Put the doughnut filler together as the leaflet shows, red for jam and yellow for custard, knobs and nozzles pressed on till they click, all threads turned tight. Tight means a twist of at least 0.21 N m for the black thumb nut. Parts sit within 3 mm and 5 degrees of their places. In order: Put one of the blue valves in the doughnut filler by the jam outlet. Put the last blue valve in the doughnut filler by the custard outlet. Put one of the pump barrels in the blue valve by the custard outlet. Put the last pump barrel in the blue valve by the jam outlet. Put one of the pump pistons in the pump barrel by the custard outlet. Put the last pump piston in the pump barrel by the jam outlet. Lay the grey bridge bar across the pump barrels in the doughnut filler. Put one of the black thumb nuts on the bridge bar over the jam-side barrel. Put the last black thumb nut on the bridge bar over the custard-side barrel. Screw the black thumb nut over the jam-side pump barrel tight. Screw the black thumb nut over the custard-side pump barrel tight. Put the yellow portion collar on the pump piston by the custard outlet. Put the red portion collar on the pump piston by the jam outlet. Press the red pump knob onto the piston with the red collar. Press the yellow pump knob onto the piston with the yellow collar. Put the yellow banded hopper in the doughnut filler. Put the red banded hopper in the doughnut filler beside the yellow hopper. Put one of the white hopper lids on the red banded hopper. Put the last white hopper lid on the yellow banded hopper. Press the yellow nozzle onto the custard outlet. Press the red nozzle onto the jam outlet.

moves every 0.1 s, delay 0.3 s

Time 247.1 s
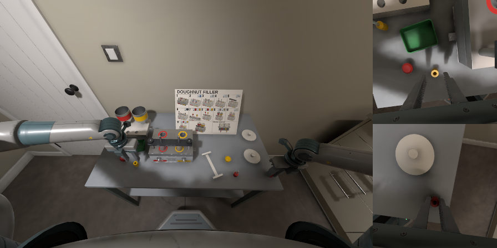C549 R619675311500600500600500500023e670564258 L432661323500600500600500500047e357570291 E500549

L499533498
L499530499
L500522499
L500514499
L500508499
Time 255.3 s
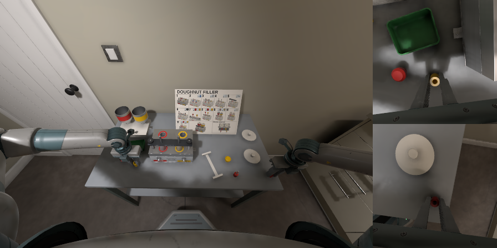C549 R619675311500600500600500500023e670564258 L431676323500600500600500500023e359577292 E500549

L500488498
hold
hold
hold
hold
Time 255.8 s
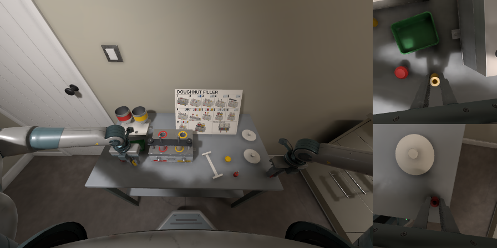C549 R619675311500600500600500500023e670564258 L432672323500600500600500500023e358575291 E500549

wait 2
L500504499
L500508499
L500511499
L499512500
L499510499
L499508499
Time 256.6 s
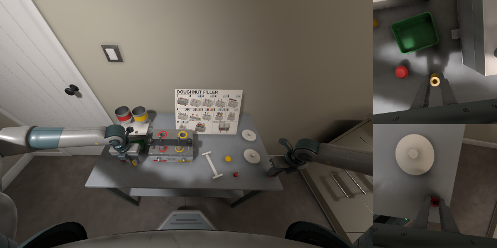C549 R619675311500600500600500500023e670564258 L432672323500600500600500500023e358576291 E500549

L500505499
hold
hold
hold
L499500499500500500511
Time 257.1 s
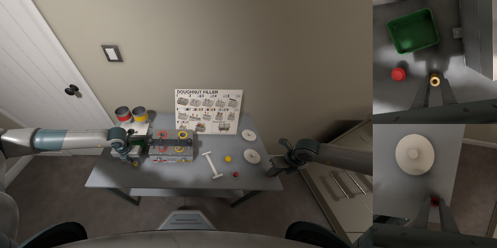C549 R619675311500600500600500500023e670564258 L432676323500600499600500500023e359578291 E500549

hold
hold
hold
L500496499
L500489499
L500478499500500500510
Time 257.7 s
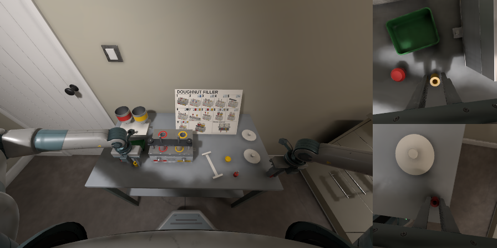C549 R619675311500600500600500500023e670564258 L432676323500600499600500500034e359578292 E500549

L500465499
L500460499
L500464499e496480501
L499475499
L499486499
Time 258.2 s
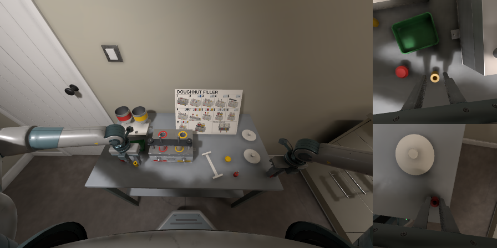C549 R619675311500600500600500500023e670564258 L432669323500600500600500500044e358575291 E500549

L499494499500500500503
hold
hold
hold
hold
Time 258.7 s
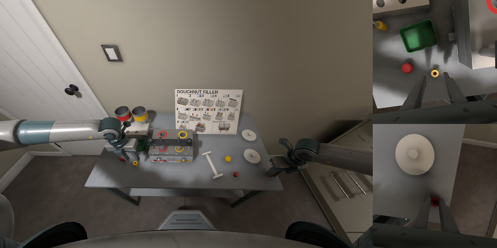C549 R619675311500600500600500500023e670564257 L432661323500600500600500500047e357570291 E500549

L500505499
L500512499
L500523499
L499530500
L500532500501500500500
L499530499
L500522499
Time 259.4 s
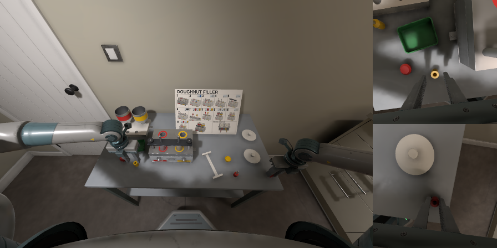C549 R619675311500600500600500500023e670564258 L432666323500600499600500500047e357571291 E500549

L500515499
hold
hold
hold
hold
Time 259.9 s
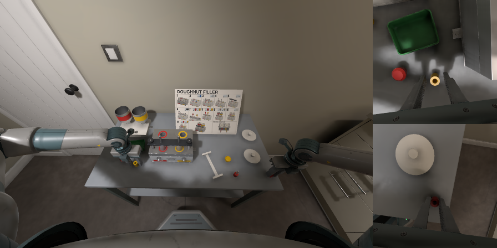C549 R619675311500600500600500500023e670564257 L432675323500600500600500500047e359577292 E500549

L499499499500500500460
L499499499500500500460
L499499499500500500468
hold
hold
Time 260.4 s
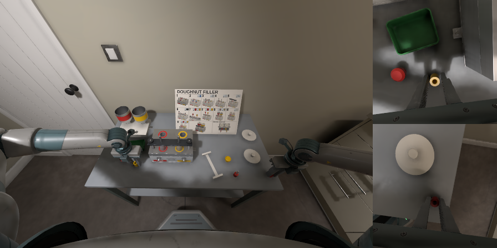C549 R619675311500600500600500500023e670564257 L432676323500600500600500500023e359578292 E500549

hold
L500495499
L500490499
L500486499
L499485499
L499488499
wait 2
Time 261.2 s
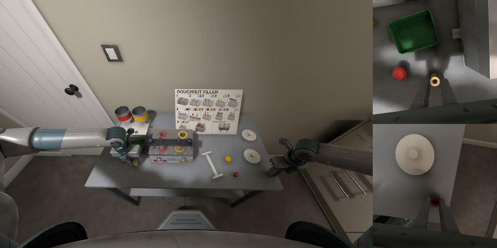C549 R619675311500600500600500500023e670564257 L432674323500600500600500500023e359576291 E500549

hold
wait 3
L500504499
L500508499
L500511499
L500512499
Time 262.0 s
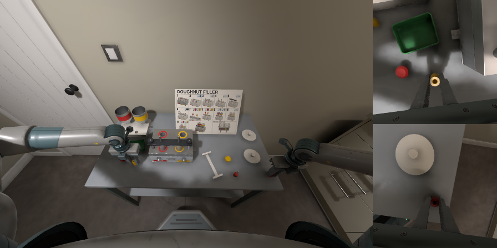C549 R619675311500600500600500500023e670564257 L432671323500600500600500500023e358575291 E500549

L500510499
L499508499
hold
L499502499
hold
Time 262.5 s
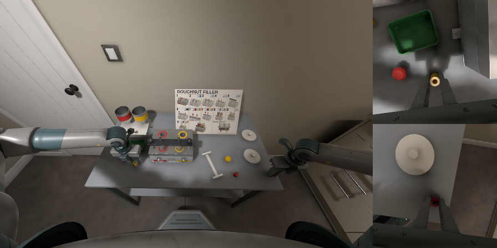C549 R619675311500600500600500500023e670564257 L432675323500600500600500500023e359577292 E500549

hold
L500500499500500500511
hold
hold
hold
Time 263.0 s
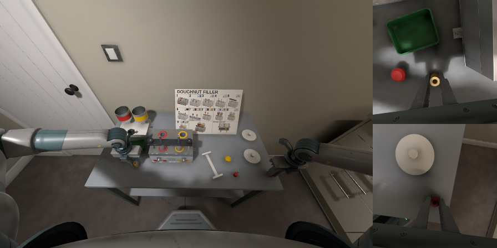C549 R619675311500600500600500500023e670564258 L432676323500600500600500500023e359578292 E500549

L499498499
L499493499
L499485499500500500510
L500471499
L500461500500500500504e495480500
L500461499e497480501
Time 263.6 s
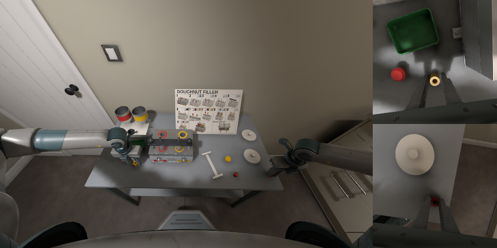C549 R619675311500600500600500500023e670564257 L432675323500600500600500500034e359578292 E500549

L500468499e497482501
L500481499
L499490499
hold
hold
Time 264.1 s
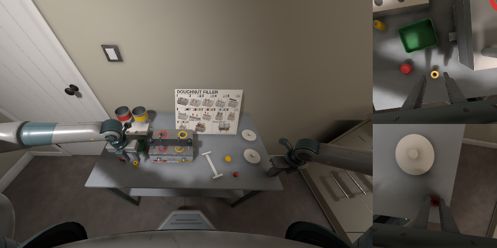C549 R619675311500600500600500500023e670564258 L432663323500600500600500500046e357571291 E500549

hold
L500505499
L500512499
L500523499
L499531499
L500533499
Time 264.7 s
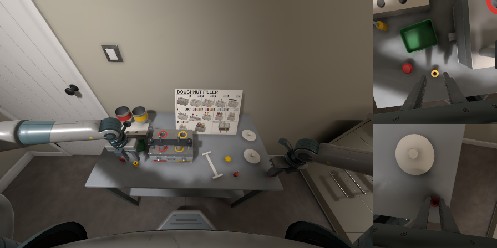C549 R619675311500600500600500500023e670564258 L432662323500600500600500500046e357570291 E500549

L500530499501499500500
L500522499
L500514499
L499507499
hold
